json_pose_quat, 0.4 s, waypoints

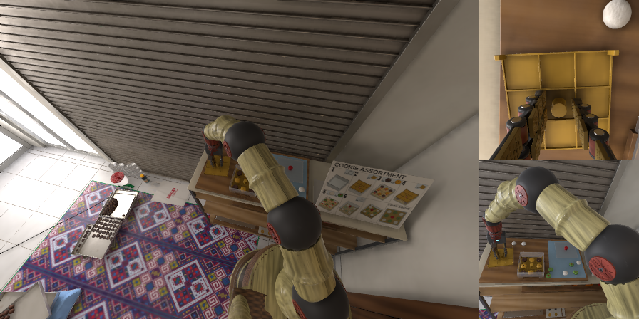R 593 416 49, 0 0 -100, 5 -100 0, 35. Base. Camera 36 186 944, 56 9 -83, 15 -99 -1
{"arm": {"position": [0.593, 0.416, 0.049], "rotation": [0.002, 1.000, 0.027, -0.002], "gripper": 0.035}, "base": [0.000, 0.000, 0.000]}

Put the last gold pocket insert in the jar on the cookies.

{"arm": {"rotation": [0.001, 1.000, 0.023, -0.001], "gripper": 0.010}}
